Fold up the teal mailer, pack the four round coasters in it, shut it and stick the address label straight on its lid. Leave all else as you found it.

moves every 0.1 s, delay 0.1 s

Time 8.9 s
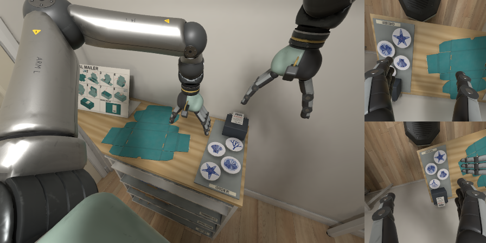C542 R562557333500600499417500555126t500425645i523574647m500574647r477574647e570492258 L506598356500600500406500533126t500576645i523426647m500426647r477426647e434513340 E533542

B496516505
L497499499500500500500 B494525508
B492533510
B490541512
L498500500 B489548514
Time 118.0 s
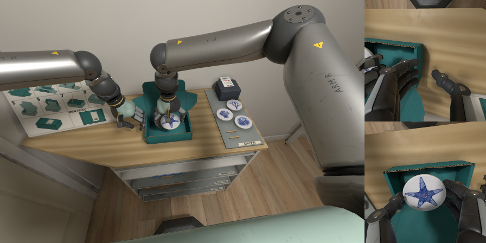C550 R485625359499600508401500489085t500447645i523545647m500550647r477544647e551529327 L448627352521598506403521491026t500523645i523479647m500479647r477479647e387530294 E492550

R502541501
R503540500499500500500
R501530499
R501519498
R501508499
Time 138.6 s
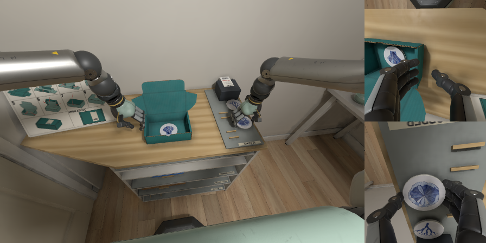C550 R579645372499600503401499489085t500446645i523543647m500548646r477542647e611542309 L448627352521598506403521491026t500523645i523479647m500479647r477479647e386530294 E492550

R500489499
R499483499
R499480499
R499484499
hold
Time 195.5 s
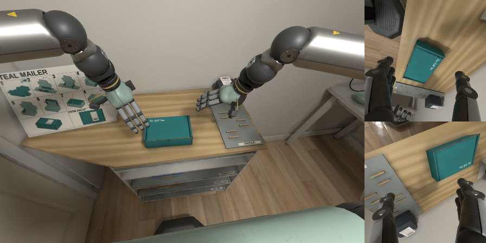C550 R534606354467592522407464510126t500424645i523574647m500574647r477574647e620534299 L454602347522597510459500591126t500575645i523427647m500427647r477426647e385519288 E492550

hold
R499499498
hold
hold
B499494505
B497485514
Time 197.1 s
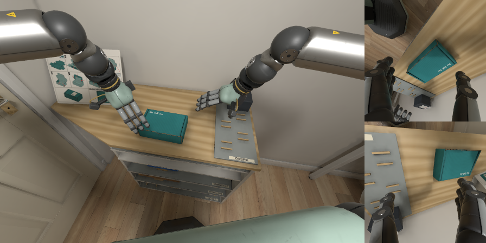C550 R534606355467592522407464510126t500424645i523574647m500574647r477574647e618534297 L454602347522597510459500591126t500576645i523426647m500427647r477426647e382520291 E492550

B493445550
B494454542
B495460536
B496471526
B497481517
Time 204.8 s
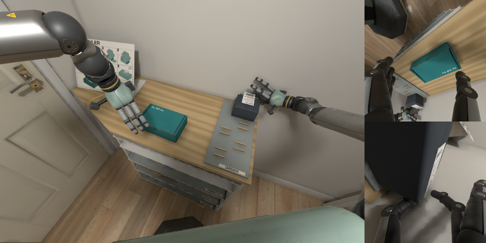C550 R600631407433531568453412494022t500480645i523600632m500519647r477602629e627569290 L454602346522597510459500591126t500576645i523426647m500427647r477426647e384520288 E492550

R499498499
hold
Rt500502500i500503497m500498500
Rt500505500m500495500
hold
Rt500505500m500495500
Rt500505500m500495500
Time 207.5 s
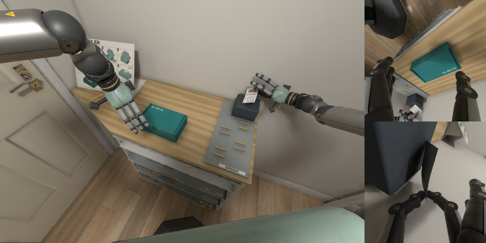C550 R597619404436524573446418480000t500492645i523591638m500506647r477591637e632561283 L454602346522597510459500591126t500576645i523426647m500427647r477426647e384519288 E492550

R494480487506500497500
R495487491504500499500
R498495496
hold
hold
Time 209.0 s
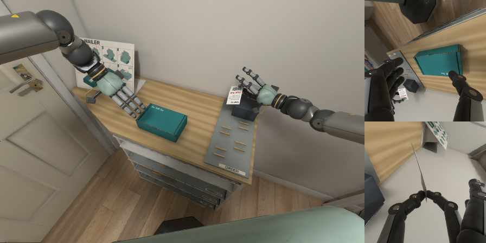C550 R565603386433515573463408485000t500492645i523591638m500506647r477591638e638557269 L451600354551585488447542574094t500559646i523448647m500447647r477448647e384528292 E492550

R460499492495501510500 L498500507490492489500t500492500i500512500m500511500r500512500
R459499492495500510500 L498500507489493489500t500491500i500512500m500511500r500512500
R459502492494500510500 L498501506489493489500t500490500i500512500m500511500r500512500
R459502493494500511500 L498501506490492489500t500490500i500512500m500511500r500512500
R459502493495500510500 L498501506490492489500t500490500i500512500m500512500r500512500
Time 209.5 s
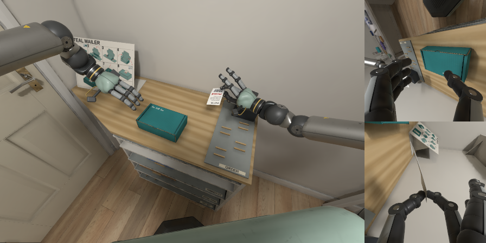C550 R543604382432509573481402495000t500492645i523591638m500506647r477591638e635559279 L450600359568570481448566555068t500548645i523465647m500463647r477465647e386535296 E492550

R458501493495501510500 L499501505490493489500t500490500i500505500m500512500r500505500
R460502495495501510500e481510529 L500501505490493490500t500490500i500505500m500506500r500505500
R459503495495500510500e478512530 L500501505489493489500t500489500i500504500m500505500r500504500
R459504496495500509500e477514528 L500502505489492489500t500488500
R459504496494501509500e475515527 L500502505490492489500t500497500i500501500r500501500
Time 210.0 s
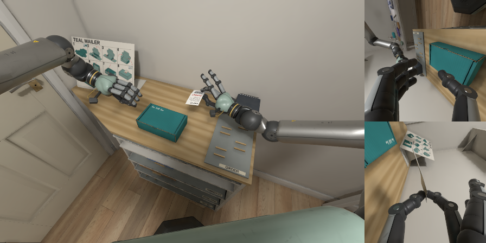C550 R521605380431503572501400505000t500492645i523591638m500506647r477591638e626565293 L451600363584551479457584532041t500535645i523476647m500476647r477476647e388544299 E492550

R459504496495501509500e473516526 L500502504490492489500t500493498i500505499m500505499r500505499
R459505497495500509500 L501502504490493489500t500498500i500501500m500500499r500501500
R460505498495501509500 L502502504490493490500t500494500
R460505499495501509500 L503502505490492490500t500493498i500502499m500502499r500502499
R459506499496500509500e465520520 L503502504489492489500t500499500i500499500m500499500r500499500
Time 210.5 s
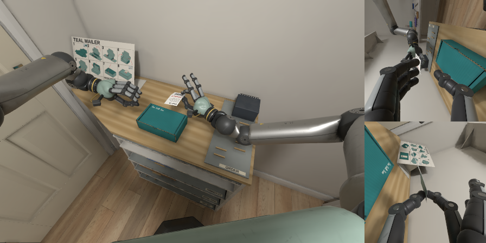C550 R498608379432499573518403515000t500492645i523591638m500506647r477591638e612574306 L451601366594529484472595509030t500527645i523479647m500479646r477479647e390555300 E492550

R463505499496500508500e466517517 L502502504489492489500t500499500
R478503499 L502502504490492489500
R492500499 L503503503490492489500e501527495
L504502503490493489500i500499500e499527491
L504502503490493490500e499526491
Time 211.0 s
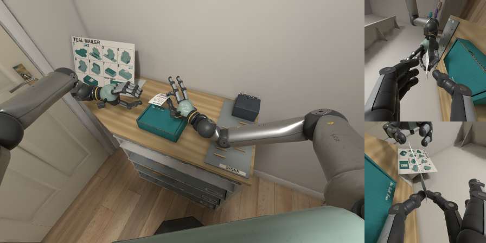C550 R483610380432496573528406520000t500492645i523591638m500506647r477591638e599582313 L453602370600507494492599486028t500524645i523479646m500479646r477479646e390569298 E492550

L502501501493495494500
L501500499498498498500
hold
hold
hold
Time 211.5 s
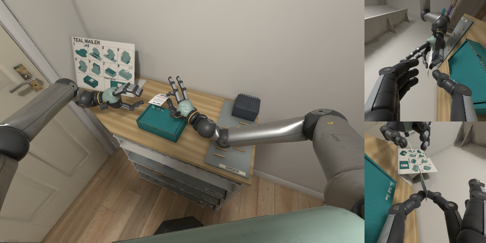C550 R483610380432496573528406520000t500492645i523591638m500506647r477591638e599582313 L453603371600498501502597476028t500524645i523478646m500478646r477479646e389577295 E492550

hold
R501499499
R502499499 L501498498
hold
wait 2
L506504497509499493500
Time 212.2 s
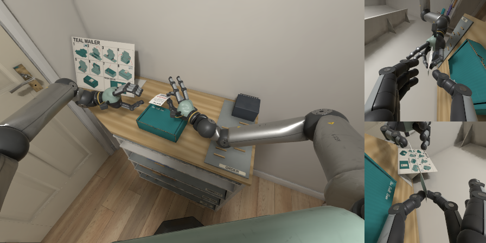C550 R483610380432496573528406520000t500492645i523591638m500506647r477591638e599582313 L453603371600498501502597476028t500524645i523478646m500478646r477479646e389577295 E492550

L510510496516498487500
L514510494516497488500
L515504493511497492500
L515502492506499495500
L513500493
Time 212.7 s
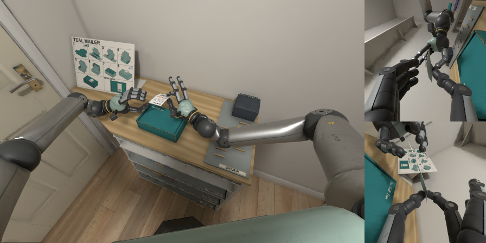C550 R483610380432496573528406520000t500492645i523591638m500506647r477591638e599582312 L459606369598480502520598498028t500524645i523478646m500478646r477478646e391587292 E492550

L511498494
L511498494
L511498494
L510498494
L506498495
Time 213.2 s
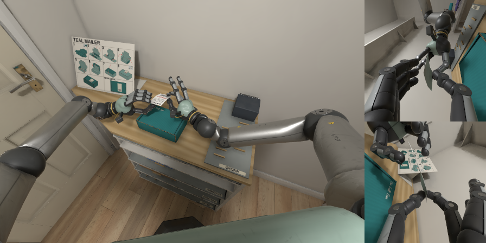C550 R483610380432496573528406520000t500492645i523591638m500506647r477591638e599582313 L465606367598479502521598499028t500524645i523478646m500478646r477478647e392592290 E492550

hold
hold
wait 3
L500499499
hold
hold
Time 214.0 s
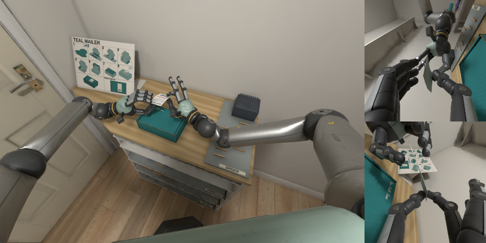C550 R483610380432496573528406520000t500492645i523591638m500506647r477591638e599582313 L466606367598479502521598499028t500524645i523478646m500478646r477478646e392593289 E492550

hold
L502499499t500497500i500503500m500502500r500503500
L503499499t500495500i500505500m500504500r500505500
hold
Lt500496500i500505500m500504500r500505500
Lt500496500i500505500m500504500r500505500
Lt500496500i500505500m500504500r500505500
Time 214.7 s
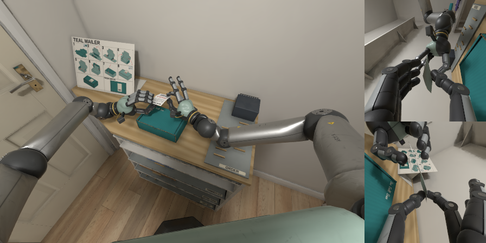C550 R483610380432496573528406520000t500492645i523591638m500506647r477591638e599582313 L467606367598479502521598499020t500520645i523483647m500482646r477483647e392593289 E492550

Lt500496500i500505500m500504500r500505500
Lt500496500i500505500m500504500r500505500
Lt500496500i500505500m500504500r500505500
Lt500496500i500505500m500504500r500505500
Lt500496500i500505500m500504500r500505500
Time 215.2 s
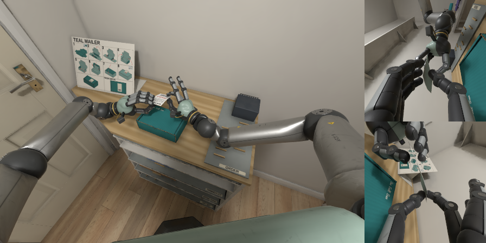C550 R483610380432496573528406520000t500492645i523591638m500506647r477591638e599582313 L467606367598479502521598499009t500514645i523490647m500488646r477490647e392593289 E492550

Lt500496500i500505500m500504500r500504500
Lt500496500m500504500r500503500
Lt500496500m500504500
Lt500496500m500504500
Lt500498499i500502499m500501499r500502499
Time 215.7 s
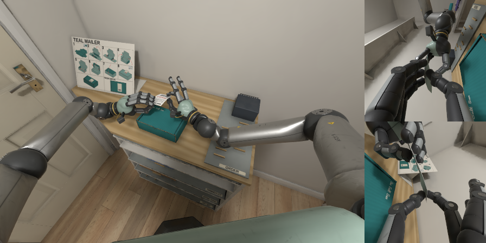C550 R483610380432496573528406520000t500492645i523591638m500506647r477591638e599582313 L467606367598479502521598499000t500510645i523496647m500493647r477495647e392593289 E492550

Rt500503499m500496498
Rt500501500m500499500 Lt500497498i500503499m500502499r500503499
Rt500499500m500501500 Lt500497499
hold
Rt500499500m500501500 Lm500503499
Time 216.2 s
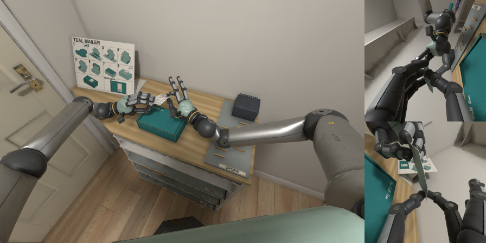C550 R483610380432496573528406520000t500492645i523591638m500507648r477591638e599582313 L467606367598479502521598499000t500508644i523498646m500492647r477497646e392593289 E492550

Rt500498500m500501500
Rt500496500m500503500
Rt500492500i500504497m500507500r500504498
Rt500487499i500508495m500510499r500507495
Rt500487499i500509493r500508494
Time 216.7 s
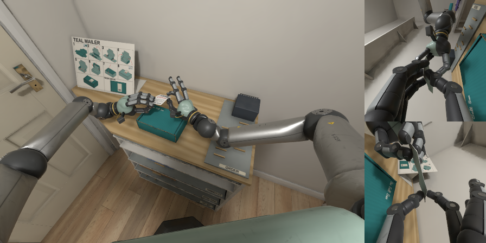C550 R483610380432496573528406520005t500488645i523592638m500510647r477592637e599582313 L467606367598479502521598499000t500508645i523499646m500492647r477498646e392593289 E492550

Rt500488499i500507494
Rt500492500i500505496m500502500r500506495
hold
hold
Rt500500501
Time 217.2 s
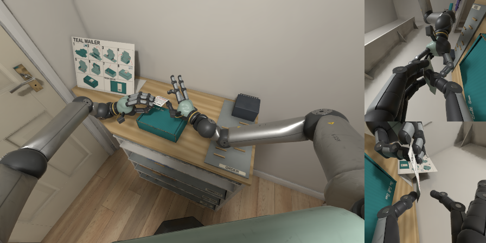C550 R483610380432496573528406520027t500474644i523602629m500518646r477600632e599582313 L467606367598479502521598499000t500508645i523499646m500492647r477498646e392593289 E492550

Rt500502501r500501499
Rt500504501
Rt500504500
Rt500504500r500502498
R501500499502500498500t500504500r500502498
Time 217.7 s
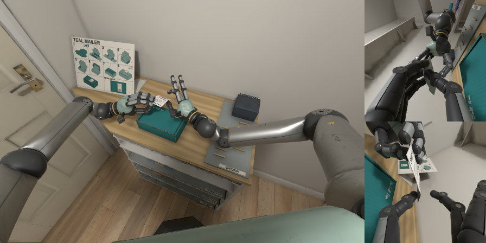C550 R483610380432496573528406520025t500476645i523602630m500518647r477601631e599582313 L467606367598479502521598499000t500508645i523499646m500492647r477498646e392593289 E492550

R502500500507500494500
R502500501512500490500t500503500
R503500501513500489500
R503500501510501491500
R502500501505501495500 L500498498
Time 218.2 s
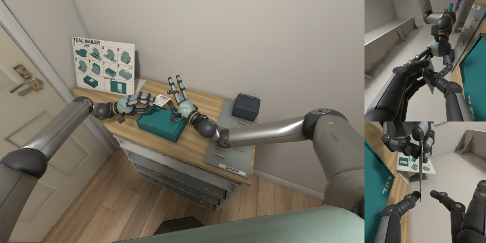C550 R484611380431494572516401506020t500481645i523602630m500518647r477601631e599581313 L467606367598479502521598499000t500509645i523499646m500493647r477498646e392593289 E492550

hold
Rt500499500
R502499500t500498500
R502497500505500498500 L500497498t500494498i500501500m500504499r500502500
R501492499515501494500e493501504 L500495498t500491496i500503499m500505498r500504499
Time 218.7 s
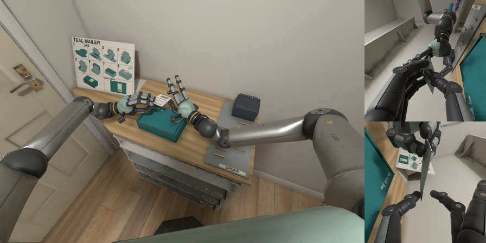C550 R484611380431493573511401502019t500481645i523602630m500518647r477601631e599581313 L467606367598479502521598499000t500509645i523499646m500493647r477498646e392593289 E492550

R500489498522502491500t500498500 L499493498
R500487498525502489500t500498500 L499492498t500490495i500503499m500507497r500504498
R500487497526502489500 L500491498
R500486497526501489500t500498501 L500491498t500491496
R500486496525501489500e492498505 L500491498r500502499
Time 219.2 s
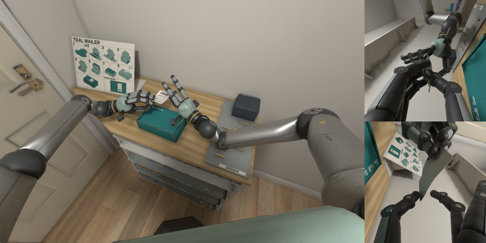C550 R484605380431477568494407463021t500480645i523602630m500518647r477601631e596583314 L467603367598479502521598499000t500507645i523502645m500493647r477500646e392594288 E492550

R499486496525502490500e490497506 L501491498
R498488496525501490500e491499505 L501491498m500508497
R498490495525501490500 L501492498
R500493496522501491500 L500495499
R501496498515501494500t500501500e498505499
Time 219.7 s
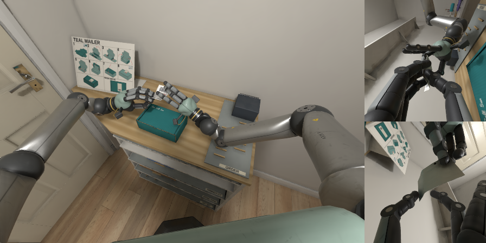C550 R483598378425462555477438425023t500478645i523602630m500518647r477601631e592581317 L467599367598479501521598499000t500507644i523503644m500493647r477500646e391594288 E492550

R502498500509501497500e500506497
R503500501504500498500t500501499
R502500501502500499500t500501499 L501498498
hold
hold
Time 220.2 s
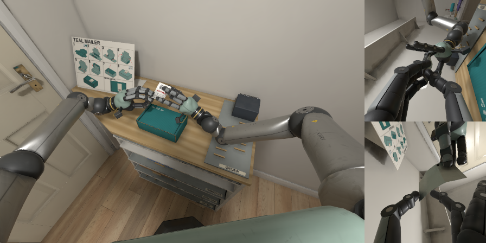C550 R484598378423459549472453416021t500479645i523602630m500518647r477601631e592583316 L466598367598479501521598499000t500507644i523503644m500493647r477500646e391594288 E492550

hold
R502499500
R504500502
R505501503
R505500504t500499501
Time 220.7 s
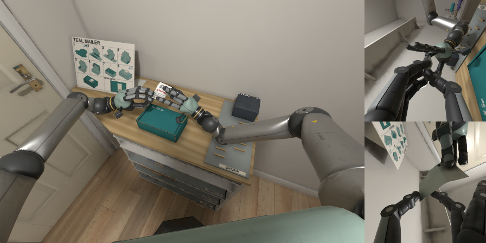C550 R485598379423459549472453416020t500480644i523602630m500518647r477601631e592583316 L467598367598479501521598499000t500507645i523503644m500493647r477500646e391594288 E492550

R505500505
R506500505
hold
Rt500500501
Rt500501500
